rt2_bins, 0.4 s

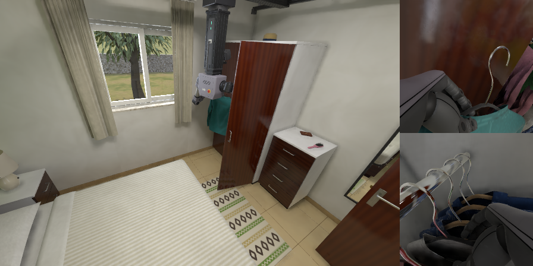R 809 -425 1508, 81 -5 -58, -15 -98 -13, 38, tips 15 20 124, 23 73 125, 5 73 125, -13 74 122, -34 74 109. L 460 171 1317, 8 -81 -59, -99 -10 0, 5, tips 16 -33 124, 21 -52 125, 5 -55 125, -12 -58 120, -30 -56 109. Base. Camera -1341 -1275 1979, 59 63 -50, 75 -66 5

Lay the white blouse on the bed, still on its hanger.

0 129 128 127 128 128 128 154 128 128 128 128 128 128 128 128 128 128 128 128 128 128 128 128 128 128 128 128 128 255 128 128 128 128 128 128 128 128 128 128 128 128 128 128 128 128 128 128
